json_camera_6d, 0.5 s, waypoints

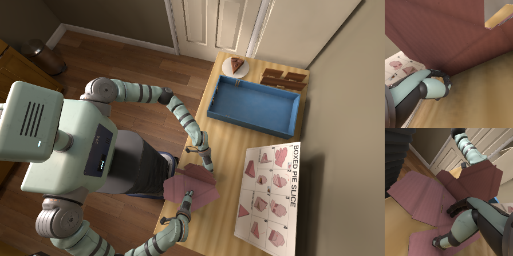R -23 360 891, 7 32 94, 32 -90 28, 58, tips 12 3 104, 18 74 105, 3 74 106. L 90 230 949, 19 60 78, -35 -70 62, 0, tips 27 -66 79, 24 -92 102, 4 -34 54. Base. Camera 971, -6 -34 -94
{"right": {"position": [-0.023, 0.360, 0.891], "rotation": [-0.943, -0.285, 0.170, 0.324, -0.903, 0.282], "gripper": 0.058, "thumb": [0.012, 0.003, 0.104], "index": [0.018, 0.074, 0.105], "middle": [0.003, 0.074, 0.106]}, "left": {"position": [0.090, 0.230, 0.949], "rotation": [-0.920, 0.385, -0.077, -0.346, -0.702, 0.622], "gripper": 0.000, "thumb": [0.027, -0.066, 0.079], "index": [0.024, -0.092, 0.102], "middle": [0.004, -0.034, 0.054]}, "base": [0.000, 0.000, 0.000]}

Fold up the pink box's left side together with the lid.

{"right": {"position": [-0.034, 0.356, 0.895], "rotation": [-0.791, -0.556, 0.256, 0.607, -0.765, 0.215], "gripper": 0.055, "thumb": [0.013, 0.007, 0.105], "index": [0.018, 0.073, 0.105], "middle": [0.004, 0.075, 0.106]}, "left": {"position": [0.113, 0.264, 0.934], "rotation": [-0.974, 0.227, -0.016, -0.186, -0.751, 0.634], "gripper": 0.000, "thumb": [0.028, -0.065, 0.080], "index": [0.024, -0.093, 0.102], "middle": [0.004, -0.034, 0.054]}, "base": [0.000, 0.000, 0.000]}
